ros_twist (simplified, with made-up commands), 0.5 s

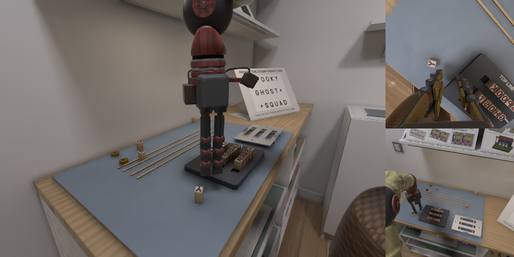R 349 335 76, 1 -1 -100, 93 -36 1, 28. Camera 68 533 261, 83 -47 -31, -50 -86 -3

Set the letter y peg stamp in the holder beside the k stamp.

twist: {linear: {x: -0.037, y: 0.066, z: -0.010}, angular: {x: 0.00, y: -0.01, z: -0.50}}
gripper: {position: 0.028}
